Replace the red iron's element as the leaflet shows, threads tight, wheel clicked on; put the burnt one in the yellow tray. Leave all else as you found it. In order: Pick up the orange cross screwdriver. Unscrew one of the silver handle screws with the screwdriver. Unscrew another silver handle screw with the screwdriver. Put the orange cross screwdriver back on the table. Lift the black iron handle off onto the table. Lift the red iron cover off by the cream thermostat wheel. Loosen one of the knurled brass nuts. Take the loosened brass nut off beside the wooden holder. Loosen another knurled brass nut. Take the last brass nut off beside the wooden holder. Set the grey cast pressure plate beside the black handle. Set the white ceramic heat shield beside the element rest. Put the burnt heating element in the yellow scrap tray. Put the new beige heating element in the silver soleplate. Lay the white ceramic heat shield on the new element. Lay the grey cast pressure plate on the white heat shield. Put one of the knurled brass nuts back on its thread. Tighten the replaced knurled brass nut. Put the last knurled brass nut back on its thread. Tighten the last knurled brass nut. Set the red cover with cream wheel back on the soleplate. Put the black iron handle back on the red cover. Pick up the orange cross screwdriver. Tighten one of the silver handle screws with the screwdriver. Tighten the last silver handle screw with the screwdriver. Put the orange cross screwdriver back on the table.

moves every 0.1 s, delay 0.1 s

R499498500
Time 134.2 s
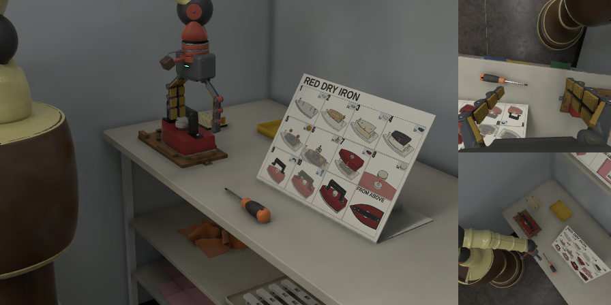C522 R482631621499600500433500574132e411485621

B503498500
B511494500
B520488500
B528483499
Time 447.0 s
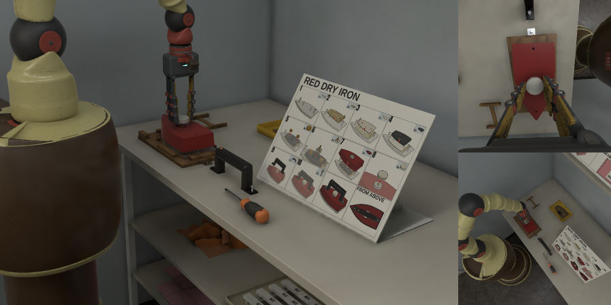C522 R468649696500600500415500448040e426491659

hold
R500498499
R500499499
R501499499
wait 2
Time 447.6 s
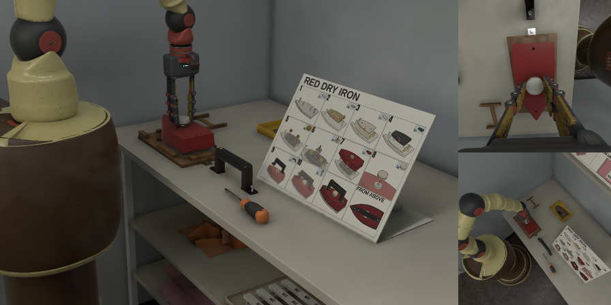C522 R469650696500600500415500448040e426491659

hold
R499499499
R499501499
R500504498500501500500
R500505498
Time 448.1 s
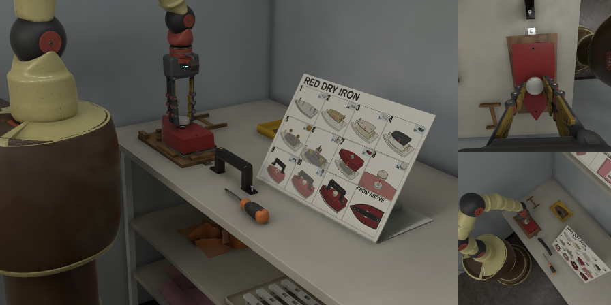C522 R468651696500600500415500448040e427492659

R500504499
R499503499
hold
hold
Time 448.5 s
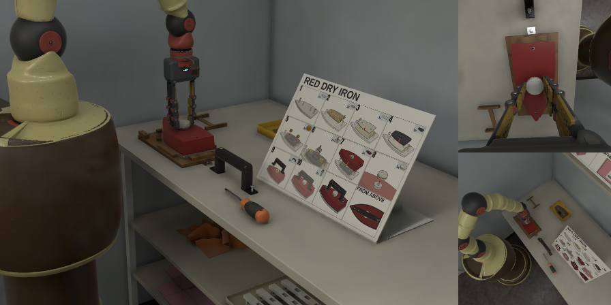C522 R469653696500600500414500448040e428493660

R500501499
R500503499500500500500
hold
hold
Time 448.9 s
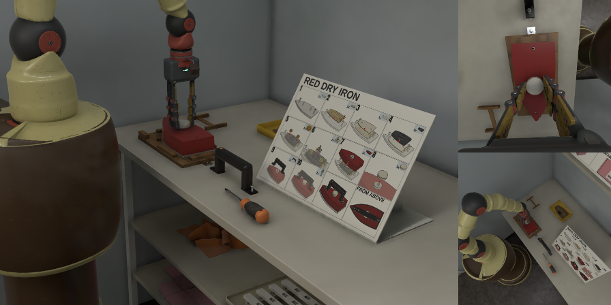C522 R469653696500600500414500448040e428493661

R500501499
R499499499
R499498499
hold
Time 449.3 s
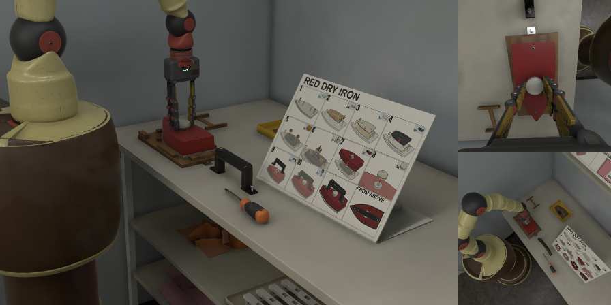C522 R469653696500600500414500448040e428493661

hold
R499499498500500500514
hold
hold
hold
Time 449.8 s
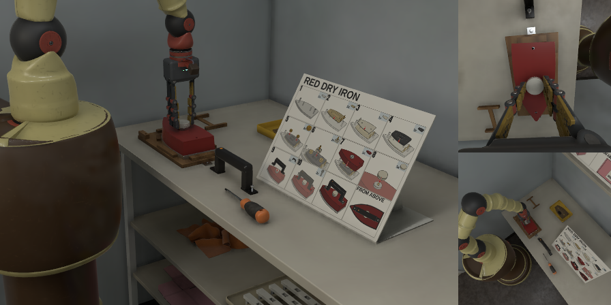C522 R468653696500600500414500448040e428493661

hold
R500499499
hold
hold
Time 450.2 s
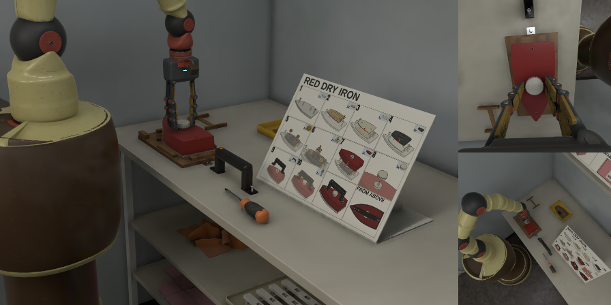C522 R468653696500600499414500448054e428493661

hold
hold
R500491498
R502484496500500500490
R509480485
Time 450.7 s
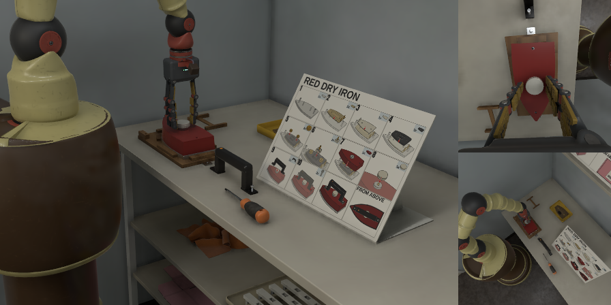C522 R468652696500600499414500448054e427493660

R517480473
R526487459500499500500
R533496449
R536501444
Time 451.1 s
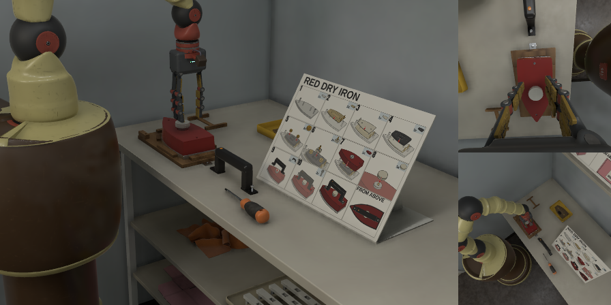C522 R475645685500600500415500448047e427489652

R536502444499499499500
R535503444
R534504445
R533506447
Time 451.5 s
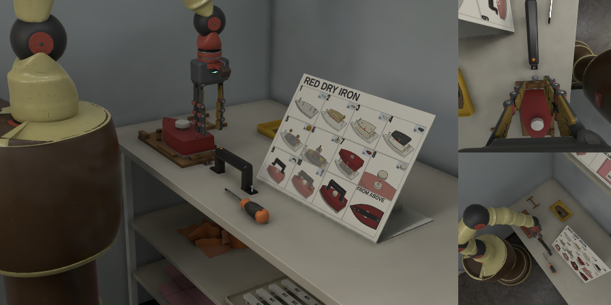C522 R491646662500600501415500447044e435490642

R530507452498499499500
R521509466
R512509481
R504505492
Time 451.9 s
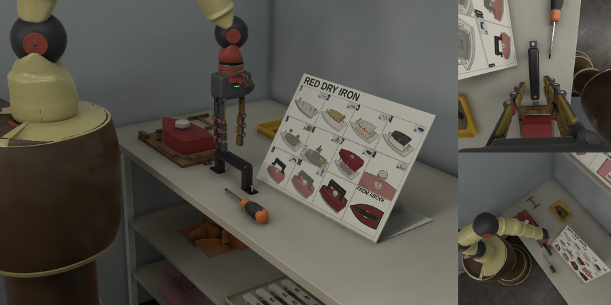C522 R503650642500600501416500446044e444494634

R500500498
hold
hold
hold
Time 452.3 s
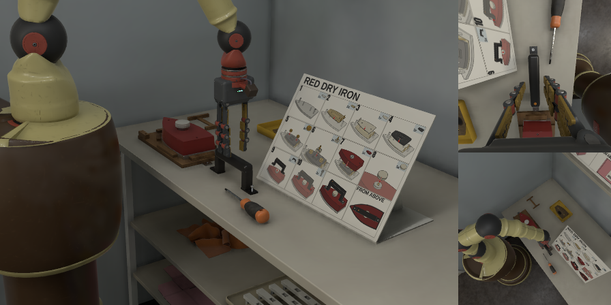C522 R505651640500600500416500446044e445495633

hold
hold
R498498501
hold
hold
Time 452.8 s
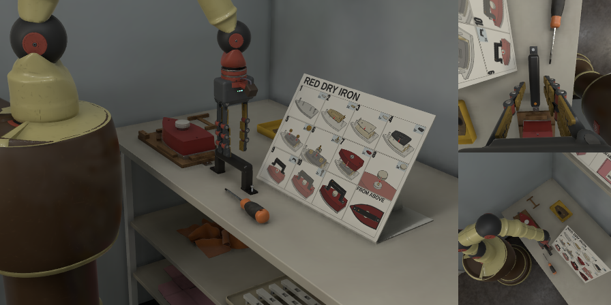C522 R505651640500600500416500446044e445495633

hold
R499505500
R499512501
R499520501
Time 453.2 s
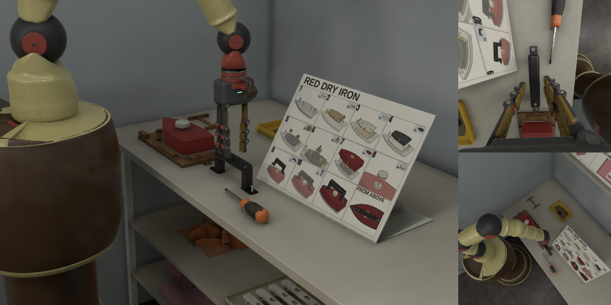C522 R505653640500600500416500446044e446496633

R499523500500501500500
R498518500
R498510500
R498503500
